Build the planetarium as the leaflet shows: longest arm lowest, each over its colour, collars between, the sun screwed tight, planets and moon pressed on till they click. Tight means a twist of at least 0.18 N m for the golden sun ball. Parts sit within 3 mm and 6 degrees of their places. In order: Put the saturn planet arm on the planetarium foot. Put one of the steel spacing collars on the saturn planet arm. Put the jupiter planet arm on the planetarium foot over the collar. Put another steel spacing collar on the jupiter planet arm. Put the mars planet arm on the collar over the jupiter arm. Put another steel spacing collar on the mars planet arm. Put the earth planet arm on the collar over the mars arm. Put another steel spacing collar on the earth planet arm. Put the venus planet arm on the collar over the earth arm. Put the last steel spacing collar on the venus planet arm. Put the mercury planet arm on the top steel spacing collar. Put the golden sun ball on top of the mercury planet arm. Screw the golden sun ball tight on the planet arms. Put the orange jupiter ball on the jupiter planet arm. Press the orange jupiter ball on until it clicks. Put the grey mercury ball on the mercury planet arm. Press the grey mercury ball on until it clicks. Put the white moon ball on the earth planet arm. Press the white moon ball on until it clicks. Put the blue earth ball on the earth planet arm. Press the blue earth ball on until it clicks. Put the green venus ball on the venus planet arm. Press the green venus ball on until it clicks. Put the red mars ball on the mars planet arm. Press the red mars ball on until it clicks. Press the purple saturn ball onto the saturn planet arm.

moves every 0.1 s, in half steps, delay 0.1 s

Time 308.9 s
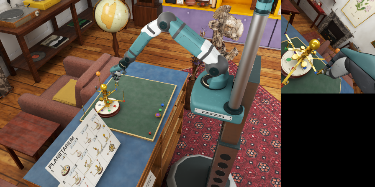C541 R450754577502600507407499538000t515542624i516553625m506543571e529636539

R500520500i501493498m500500497
hold
Rm500501498
hold
R500514500
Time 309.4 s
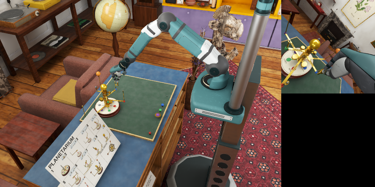C541 R450754577502600507407499538000t514542624i516553626m506544567e529637540

R500502500
R504484500
R518464499
R540450499502500498500
R573460491506496498500t501501499i500499499m500500502
